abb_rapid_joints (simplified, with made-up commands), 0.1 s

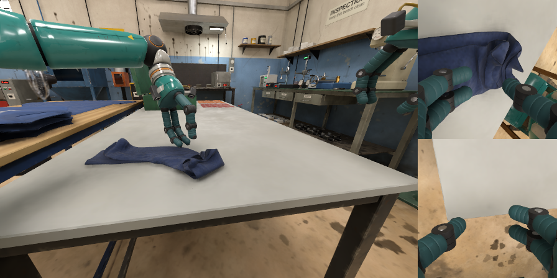R joints 91 98 -54 118 95 -83 35, 480 -339 145, 18 1 -98, 97 18 18, 44, tips 0 -31 146, 12 30 146, -12 30 147. L joints 96 43 -56 71 -70 95 -89, 515 52 61, -43 -38 -81, -60 -55 58, 31, tips 0 24 145, 12 -24 146, -12 -23 147. Torso joints 371. Base. Head 0 20. Camera 187 0 174, 94 0 -34, 0 -100 0
T_ROB_R: MoveAbsJ [91.1,97.5,-54.0,117.7,95.1,-83.2,35.4], v10, fine, tool0;
T_ROB_R: g_MoveTo 43.8;
T_ROB_R: Set_thumb [0.0,-31.0,145.6];
T_ROB_R: Set_index [11.5,29.8,146.5];
T_ROB_R: Set_middle [-11.5,30.1,146.8];
T_ROB_L: MoveAbsJ [95.6,43.1,-56.4,71.3,-69.9,95.1,-88.5], v10, fine, tool0;
T_ROB_L: g_MoveTo 30.7;
T_ROB_L: Set_thumb [0.0,24.4,145.2];
T_ROB_L: Set_index [11.5,-23.6,146.5];
T_ROB_L: Set_middle [-11.5,-23.3,146.6];
Set_torso [370.8];
Set_base [0.0,0.0,0.0];
Set_head [0.0,20.0];

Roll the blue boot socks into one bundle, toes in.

T_ROB_R: g_MoveTo 44.2;
T_ROB_R: Set_thumb [0.0,-31.3,145.5];
T_ROB_R: Set_index [11.5,30.3,146.4];
T_ROB_R: Set_middle [-11.5,30.2,146.7];
T_ROB_L: MoveAbsJ [97.8,44.4,-57.0,75.4,-72.0,94.8,-84.8], v200, fine, tool0;
T_ROB_L: g_MoveTo 37.4;
T_ROB_L: Set_thumb [0.0,28.4,145.2];
T_ROB_L: Set_index [11.5,-27.6,146.5];
T_ROB_L: Set_middle [-11.5,-27.3,146.6];
Set_base [0.1,-0.2,0.0];
Set_head [0.1,20.0];
